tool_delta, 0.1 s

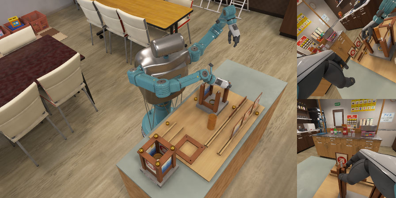R 428 1091 1106, 51 74 43, 69 -6 -72, 8, tips 18 31 124, 17 63 125, 7 45 62. L 507 946 1377, 0 100 0, -42 0 91, 20, tips 15 -22 124, 15 -72 126, 6 -43 74. Base. Camera 2101, -7 73 68, 100 10 0

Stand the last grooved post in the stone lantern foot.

R499500501500500500501t500499500i500501500m500500500 L500500500500500500501t499500500i500500500m500500500 B500500500
